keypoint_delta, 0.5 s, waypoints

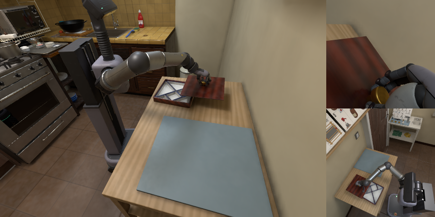R 222 477 762, 17 99 -2, 97 -17 -17, 15, tips 13 26 104, 20 53 105, 4 53 105, -9 35 47. Base. Camera 577, -3 66 75, 100 5 0

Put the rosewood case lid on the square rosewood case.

R365505534508499498480504502t501513496i499492498m500494497r500500500 B500500500
